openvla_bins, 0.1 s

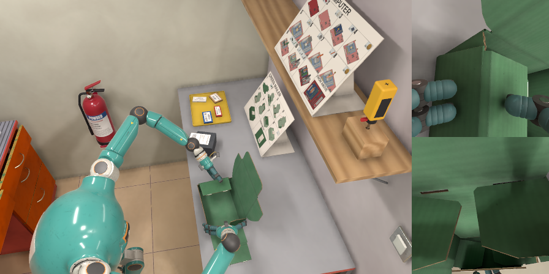R 83 399 1473, -5 -3 100, -99 12 -5, 126, tips 0 -95 131, 12 86 138, -12 90 136. L 74 224 1618, 60 80 6, 12 -2 -99, 41, tips 0 30 129, 12 -28 131, -12 -29 131. Base. Camera 1404, -5 -68 -73

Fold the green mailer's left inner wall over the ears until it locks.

128 128 128 128 128 128 255 128 128 128 128 128 128 128 128 128 128 128 128 128 128 128 52 128 128 128 128 128 128 128 128 128 128 128 128
